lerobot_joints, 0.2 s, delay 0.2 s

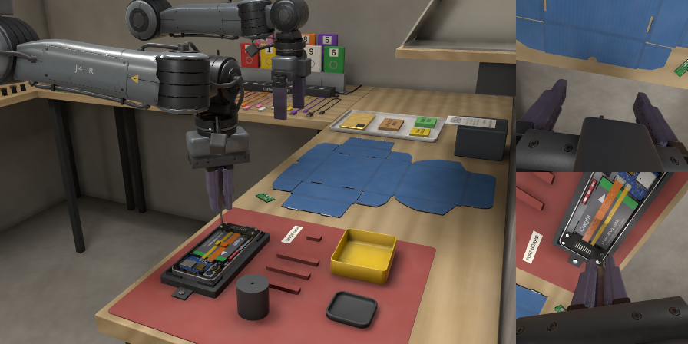R joints 4 6 -18 86 -71 -83 -45, 363 -114 72, 0 -1 -100, -73 -68 1, 12. L joints -17 -1 2 114 1 -97 -3, 330 260 140, 0 0 -100, 0 -100 0, 94. Torso joints 708. Base. Camera 765 -754 426, -42 83 -37, 89 45 -2
{"right_j1.pos": 3.7, "right_j2.pos": 5.6, "right_j3.pos": -17.6, "right_j4.pos": 85.6, "right_j5.pos": -71.2, "right_j6.pos": -83.4, "right_j7.pos": -44.8, "right_grip.pos": 13, "left_j1.pos": -17.4, "left_j2.pos": -0.7, "left_j3.pos": 2.4, "left_j4.pos": 114.4, "left_j5.pos": 0.7, "left_j6.pos": -97.0, "left_j7.pos": -3.2, "left_grip.pos": 100, "t1.pos": 708.1, "forward.pos": 0.0, "left.pos": 0.0, "turn_left.pos": 0.0}

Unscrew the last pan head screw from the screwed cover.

{"right_j1.pos": 4.2, "right_j2.pos": 6.7, "right_j3.pos": -18.8, "right_j4.pos": 85.5, "right_j5.pos": -71.8, "right_j6.pos": -81.9, "right_j7.pos": -92.0, "right_grip.pos": 0, "left_j1.pos": -17.4, "left_j2.pos": -0.7, "left_j3.pos": 2.5, "left_j4.pos": 114.5, "left_j5.pos": 0.6, "left_j6.pos": -97.1, "left_j7.pos": -3.2, "left_grip.pos": 100, "t1.pos": 707.6, "forward.pos": 0.0, "left.pos": 0.0, "turn_left.pos": 0.0}
